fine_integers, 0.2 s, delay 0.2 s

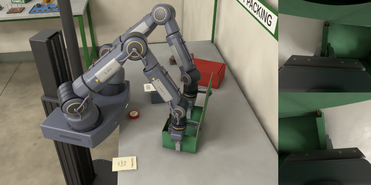R 477 -75 22, 0 0 -100, 0 -100 0, 9. L 482 141 40, 1 -1 -100, 0 -100 1, 18. Base. Camera 686 -1029 986, -31 77 -56, 94 33 -6
47733,-7527,2152,-31386,-51,0,920,48197,14086,3966,31269,-61,87,1793,0,0,0

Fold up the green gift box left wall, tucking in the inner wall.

47635,-7596,1570,-31354,-66,57,639,48165,14293,4233,31464,-39,-36,827,-1,1,-1
